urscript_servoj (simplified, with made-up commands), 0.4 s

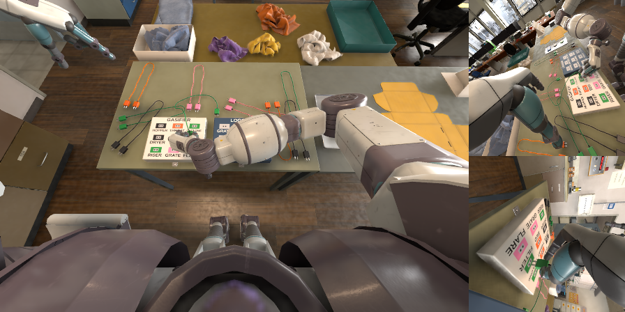R joints 64 19 -105 124 -9 -71 17, 430 197 95, 77 -4 -63, 6 100 1, 9, tips 22 37 153, 24 77 154, 9 56 79. L joints 91 81 -79 98 121 -74 -62, 560 468 348, 0 0 -100, -26 97 0, 85, tips 22 14 152, 22 -129 153, 8 -54 93. Torso joints 562. Base. Head 0 69. Camera 93 0 696, 36 0 -93, 0 -100 0
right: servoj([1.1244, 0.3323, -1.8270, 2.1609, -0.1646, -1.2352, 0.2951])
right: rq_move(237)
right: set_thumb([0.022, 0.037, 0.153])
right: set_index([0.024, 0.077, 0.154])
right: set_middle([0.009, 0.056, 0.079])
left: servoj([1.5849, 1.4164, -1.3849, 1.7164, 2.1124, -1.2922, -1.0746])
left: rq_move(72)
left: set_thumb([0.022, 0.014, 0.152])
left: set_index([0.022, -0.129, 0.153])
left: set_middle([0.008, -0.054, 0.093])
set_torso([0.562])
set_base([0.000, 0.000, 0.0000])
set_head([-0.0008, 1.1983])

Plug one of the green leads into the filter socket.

right: servoj([1.1164, 0.3294, -1.8290, 2.1463, -0.1636, -1.2347, 0.2940])
right: rq_move(255)
right: set_thumb([0.024, 0.054, 0.148])
right: set_index([0.026, 0.062, 0.149])
left: set_thumb([0.021, 0.014, 0.152])
left: set_index([0.023, -0.130, 0.153])
left: set_middle([0.008, -0.054, 0.094])
